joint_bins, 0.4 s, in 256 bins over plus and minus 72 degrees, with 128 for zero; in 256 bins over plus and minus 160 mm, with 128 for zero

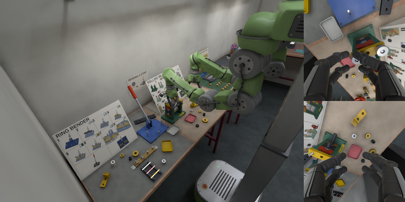R joints -18 -11 56 72 82 -162 -115, 442 -33 202, -8 13 -99, -87 -50 0, 36, tips 18 -26 146, 18 26 147, -18 26 147, -18 -26 146. L joints -5 -8 58 57 133 142 -73, 493 135 163, -7 -13 -99, 91 -42 -1, 6, tips 22 2 140, 18 -19 146, -18 -18 146, -18 18 146. Torso joints 842. Base. Camera -62 849 841, 60 -55 -58, -71 -70 -7

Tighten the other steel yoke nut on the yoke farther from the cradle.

129 129 127 128 128 128 127 74 128 128 128 128 128 128 128 128 128 128 128 128 128 129 127 127 128 128 128 94 126 142 129 128 131 128 128 128 128 128 128 128 128 128 128 128
